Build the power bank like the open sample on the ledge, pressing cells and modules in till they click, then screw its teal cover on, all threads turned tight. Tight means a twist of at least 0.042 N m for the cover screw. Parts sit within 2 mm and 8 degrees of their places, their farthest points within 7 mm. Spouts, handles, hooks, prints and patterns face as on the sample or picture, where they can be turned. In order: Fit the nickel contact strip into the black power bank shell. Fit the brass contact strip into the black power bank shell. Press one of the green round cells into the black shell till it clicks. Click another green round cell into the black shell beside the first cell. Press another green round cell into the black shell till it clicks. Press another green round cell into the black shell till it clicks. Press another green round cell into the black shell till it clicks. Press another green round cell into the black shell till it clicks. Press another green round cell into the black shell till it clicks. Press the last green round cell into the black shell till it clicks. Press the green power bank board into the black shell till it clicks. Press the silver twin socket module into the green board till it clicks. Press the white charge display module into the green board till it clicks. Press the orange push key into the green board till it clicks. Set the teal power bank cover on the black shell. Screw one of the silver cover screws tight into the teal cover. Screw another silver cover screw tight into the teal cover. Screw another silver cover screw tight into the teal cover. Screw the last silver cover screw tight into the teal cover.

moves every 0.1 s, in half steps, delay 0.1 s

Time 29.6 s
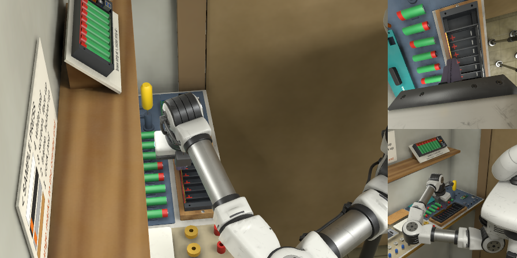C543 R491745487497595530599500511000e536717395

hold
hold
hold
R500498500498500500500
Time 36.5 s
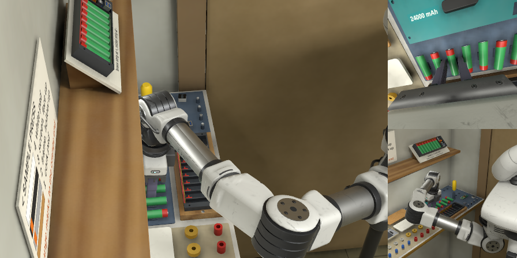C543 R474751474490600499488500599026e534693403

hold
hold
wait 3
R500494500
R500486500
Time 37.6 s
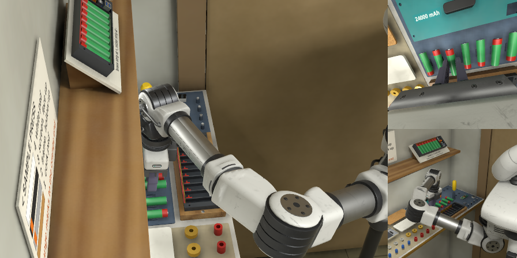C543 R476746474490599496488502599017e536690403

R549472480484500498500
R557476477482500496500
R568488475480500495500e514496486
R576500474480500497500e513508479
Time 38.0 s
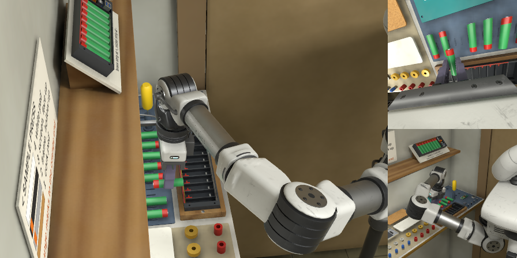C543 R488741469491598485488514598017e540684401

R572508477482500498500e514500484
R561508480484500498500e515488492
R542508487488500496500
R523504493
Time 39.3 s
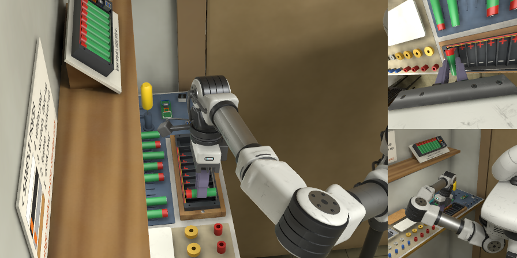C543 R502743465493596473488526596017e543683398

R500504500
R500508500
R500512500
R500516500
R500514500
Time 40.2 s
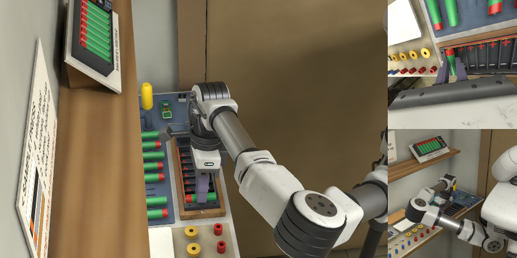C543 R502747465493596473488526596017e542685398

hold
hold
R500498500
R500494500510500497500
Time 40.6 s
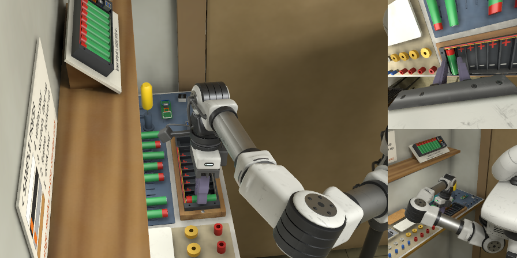C543 R502747465493596473488526596024e542685398

R500488500521500497500
R500486498527500495500
R500486500529500494500
R499492508531500492500
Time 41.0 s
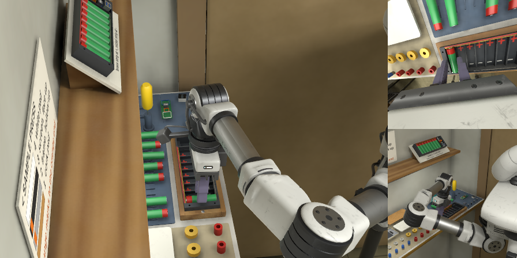C543 R502744464495599487489512599024e547690391

R498496516531500494500
R500500518523500497500
R500502516512500498500
R499508510
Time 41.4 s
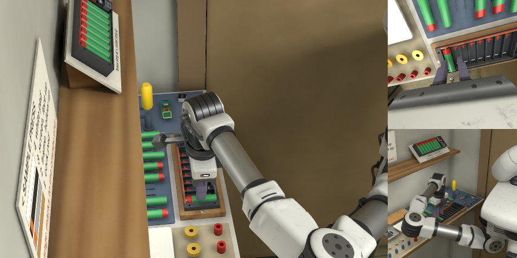C543 R502743467499600506489494599024e548696388

R499512504
R500514500
R500514500
R500518500
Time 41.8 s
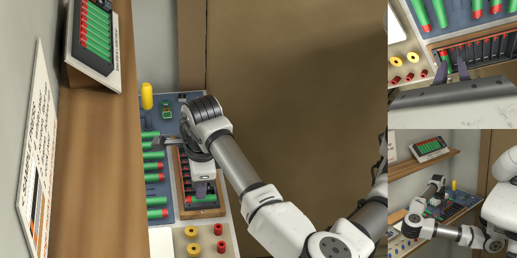C543 R501745468499600507489493599024e548697388

R500522500
R500522500
R500522500
R500524500
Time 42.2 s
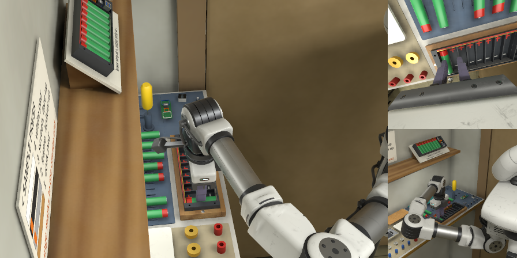C543 R501747468499600506489494599024e548697388

hold
hold
R500514500
R500506500502500498503
R494496499500500500500
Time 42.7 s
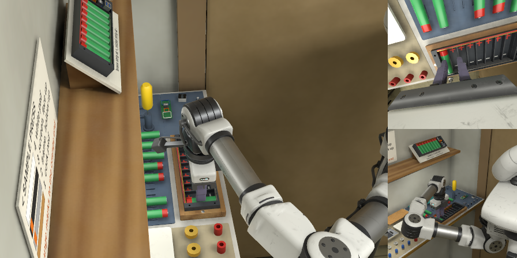C543 R501747468500600506489494599024e548697388

R484486498500500502500
R464482497498500504500
R448486495495500505500
R434494495495500507500
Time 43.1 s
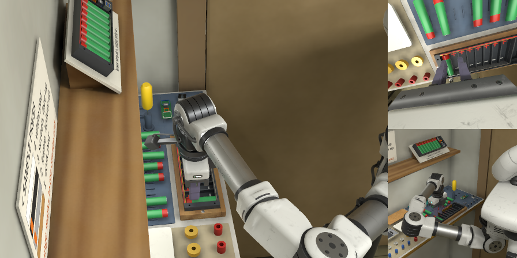C543 R495744468498600504489496599026e545695390

R428500495495500509500
R424510494493500509500e470506526
R428516493493498507500
R446516495495498505500
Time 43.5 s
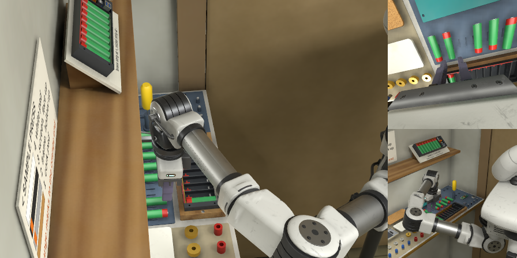C543 R480745466492600500489500599026e539696396

R468510496497500506500
R486504498
hold
hold
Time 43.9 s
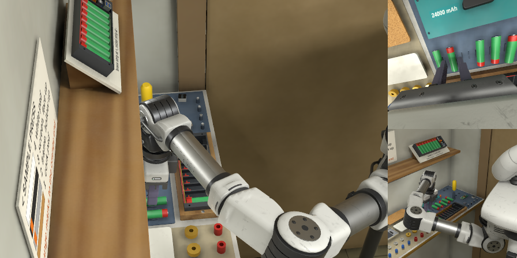C543 R475747466490599498489500599026e538696397

hold
R500502500
R500508500
R500516500
R500520500
R500516500
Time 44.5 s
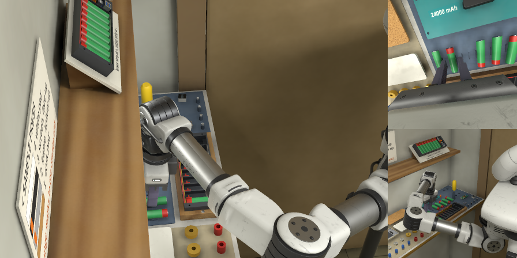C543 R475749466490599498489500599026e538697397

R500510500
R500506500
hold
hold
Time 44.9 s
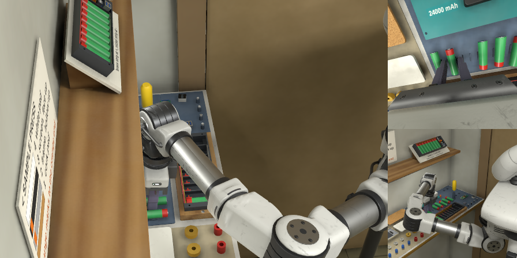C543 R475751466490599498489500599026e538698397

R500500500500500500483
hold
hold
hold
hold
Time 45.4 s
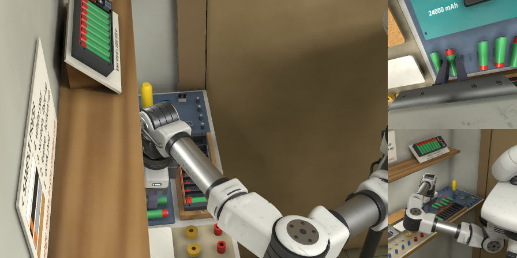C543 R475751466490599498489500599017e538698397

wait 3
R500492500
R500484500
R504476501
R510474501
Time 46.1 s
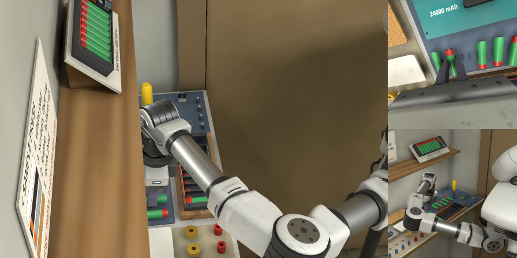C543 R476748466490599498489500599017e538697397

R526468505
R545466508
R563472510
R573486512
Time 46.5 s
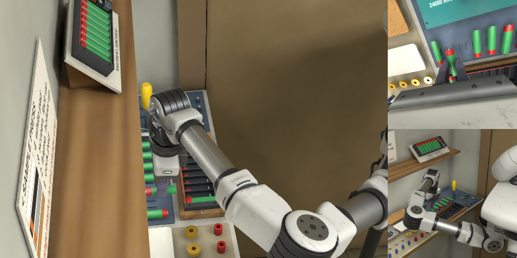C543 R484742467489599498489500599017e542693395

R579500512
R579508512
R561508510
R535504507
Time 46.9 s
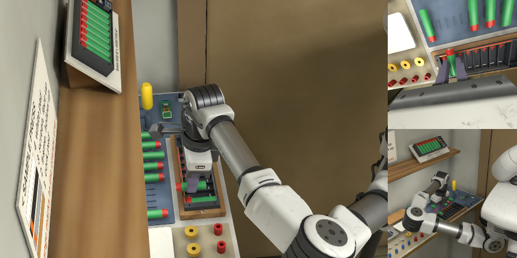C543 R499743470489599498488501599017e547691391

R516502502
hold
hold
hold
R500504502
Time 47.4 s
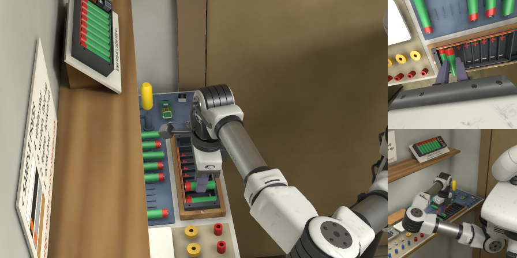C543 R501743470490599498488500599017e547691390

R500508502e496510499
R500512500
R500516500
R500514500
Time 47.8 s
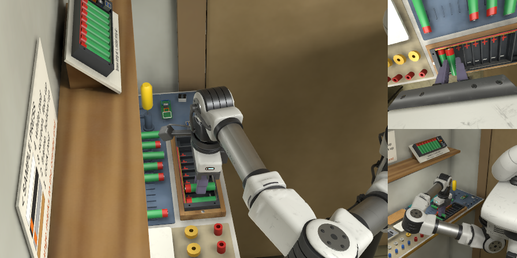C543 R501745470490599498488501599017e547693390

R500510500500500500510
R500506500500500500507
hold
R500500500
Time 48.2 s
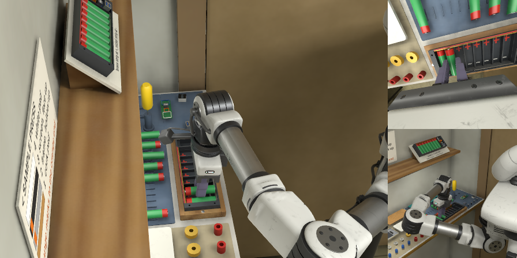C543 R501747470490599499488500599020e546693390

hold
hold
R500498498
R500488500502500496500
R500478502507500491500
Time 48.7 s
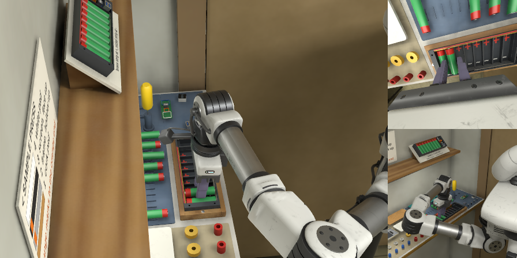C543 R501746470491600499488500599024e547693390

R499482508510500487500
R498492514510500487500
R498500518507500491500
R498504516504500497500
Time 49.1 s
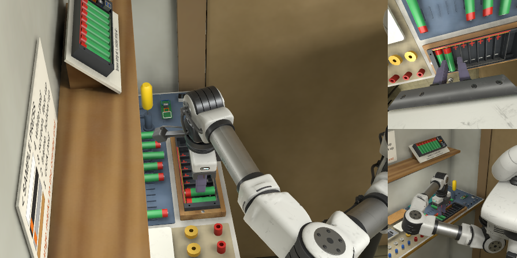C543 R501743472499600505488495599024e545695391

R499506510502500498500
R499510504
R500514500
R500516500
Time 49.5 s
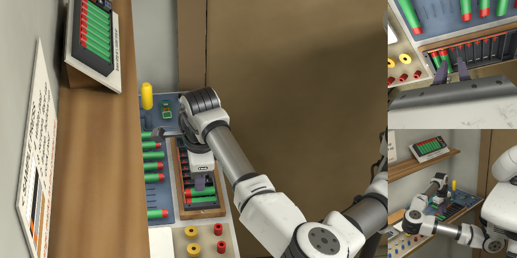C543 R501745474500600506488494599024e544696391

R500518500
R500522500
R500522500
R500522500
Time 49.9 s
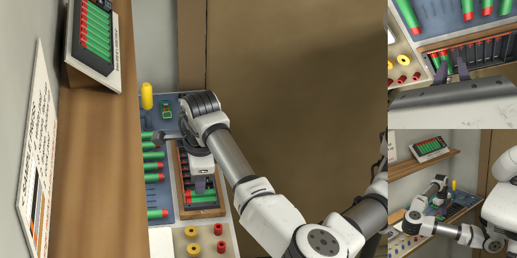C543 R501747474499600506488494599024e544697391

hold
hold
R500514500
R498504500502500500503
R493494495
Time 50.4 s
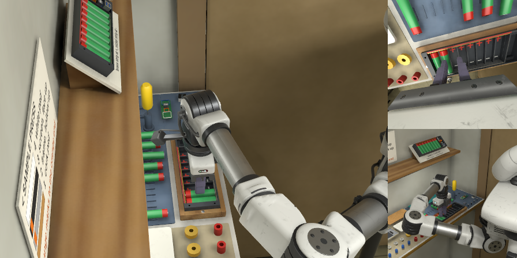C543 R501747474500600506488494599024e544696391

R483486490500500502500
R466482479498500504500
R452486469495502505500
R439492458495500507500
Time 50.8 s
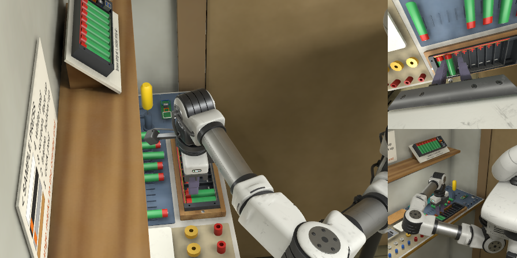C543 R494744470497600504489496599027e544695391

R431498455493500507500
R430508453493500509500
R433518455493500509500e494516499
R450518465e494516499
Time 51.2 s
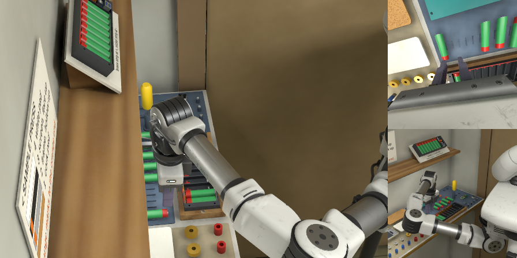C543 R480745460492600499489500599027e543696392

R470510480498500504500
R487504492
hold
hold
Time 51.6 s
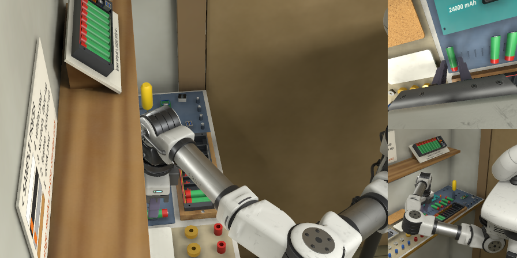C543 R476747457490600498489500599027e543697392

R500500500
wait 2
R500502500
R500508500
R500516500
R500520500
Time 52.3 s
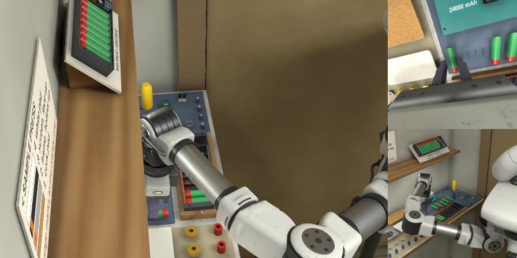C543 R476748457490600498489501599027e543698392

R500516500
R500512500
hold
hold
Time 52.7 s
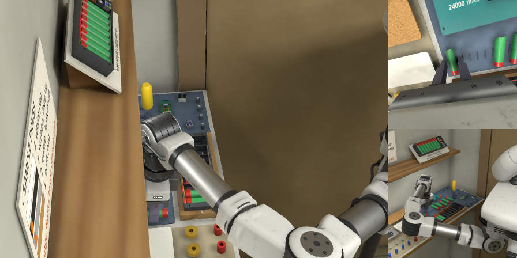C543 R476751457490599498489501599027e543699391

R500500500500500500482
hold
hold
hold
hold
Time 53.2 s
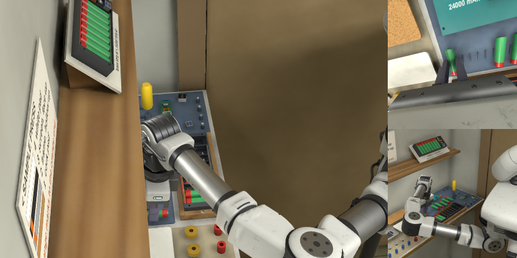C543 R476751457490599498489500599017e543699391

hold
R500492500
R500484500
R502478500500504500500
R504480502498514500500
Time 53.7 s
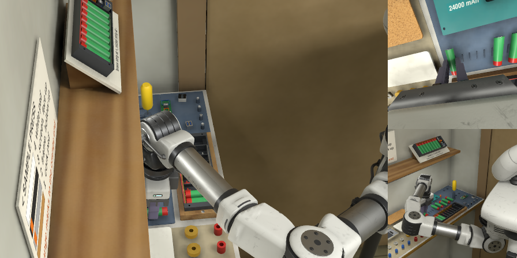C543 R477748457490600498490501599017e543698392

R509486507496536499500
R515490512494560499500
R520490517492580497500
R522488519492592497500
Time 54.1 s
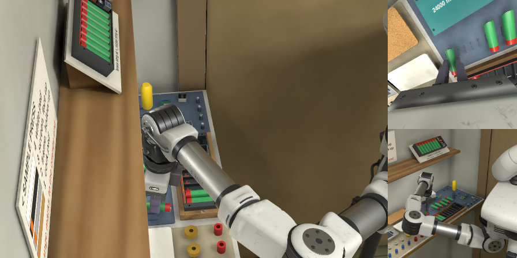C543 R479746459491600498528504596017e543697392

R521484521493596495500
R524484519493596493500
R526484519495596491500e489514507
R528486518495596491500
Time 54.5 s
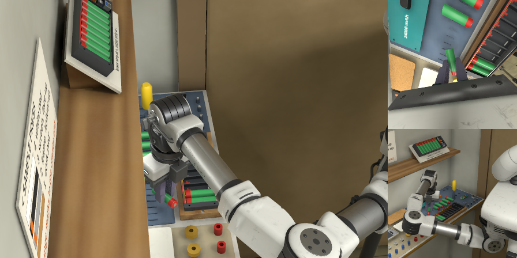C543 R484742463494600499583505555017e541699393

R528488520497598492500e497488508
R526490519499598492500e497482510
R526492519499596492500e495492507
R528498520501596492500e497488508
